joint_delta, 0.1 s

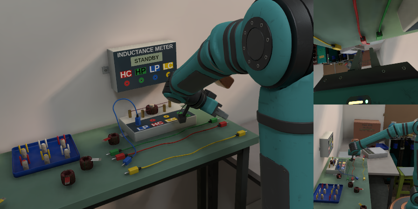R joints 24 3 115 -59 63 107, 565 -404 48, -14 -77 -62, 98 -18 0, 22. Camera -65 363 488, 74 -56 -37, -63 -78 -6

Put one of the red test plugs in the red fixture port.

R499512509492500522500
